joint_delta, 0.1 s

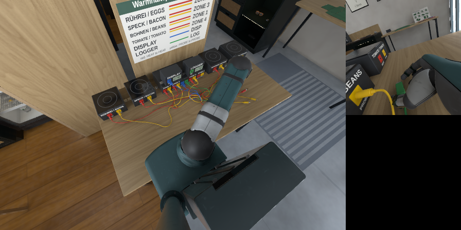R joints 62 71 82 -39 71, 436 -641 811, 81 -32 -50, -37 -93 0, 28, tips 16 17 124, 15 77 125, 7 44 74. Torso joints 646. Base. Head -31 62. Camera -5 140 1579, 40 -24 -88, -51 -86 0

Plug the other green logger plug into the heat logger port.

R501498504499500501t499500500i499500500m500500500 B500500500 E500500
